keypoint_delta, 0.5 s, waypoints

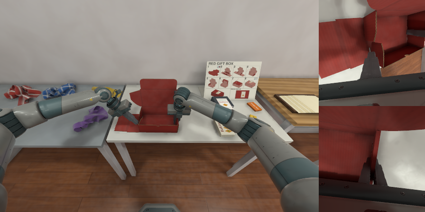R 112 618 495, 0 99 16, 100 0 -2, 9. L -146 578 462, 52 86 1, 86 -52 -3, 0. Base. Head 0 43. Camera 1436, 0 69 72, 100 0 0

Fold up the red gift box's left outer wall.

R500503499507500499490500500 L467494393441507600437496604 B500500500 E499500
